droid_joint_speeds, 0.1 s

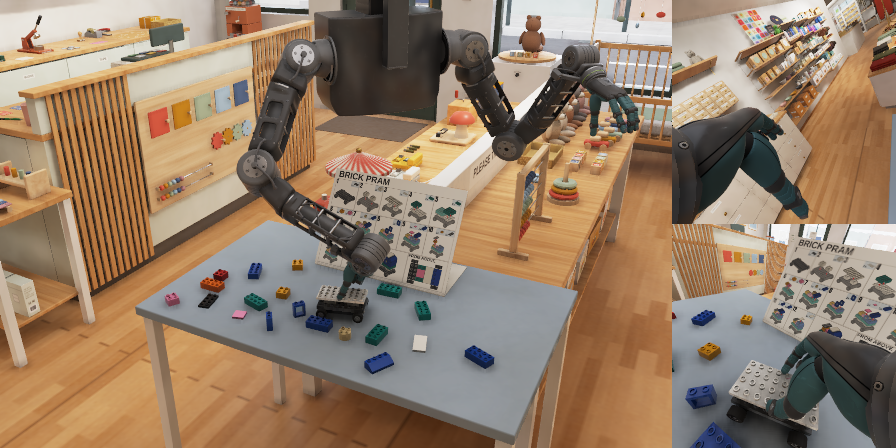R joints 32 34 -66 80 77 -101 -101, 317 -227 68, -20 -33 -92, -86 51 1, 30, tips 18 14 124, 17 74 125, 6 45 63, -10 43 55. L joints 2 26 36 134 44 -90 -4, 450 436 466, 34 -1 -94, -94 0 -34, 96, tips 15 12 123, 21 -106 124, 4 -106 125, -13 -107 122. Torso joints 522. Base. Camera 1733 -706 959, -86 28 -42, 32 95 -2

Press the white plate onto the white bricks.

[0.06, 0.04, 0.05, 0.18, 0.07, -0.15, 0.13, 0.84, 0.000, 0.000, 0.000, 0.000, 0.000, 0.000, 0.000, 0.000, 0.000, 0.000, 0.000, 0.000, 0.00, 0.00, 0.00, 0.00, 0.00, 0.00, 0.00, 0.00, 0.000, 0.000, 0.000, 0.000, 0.000, 0.000, 0.000, 0.000, 0.000, 0.000, 0.000, 0.000, 0.000, 0.000, 0.000, 0.00]
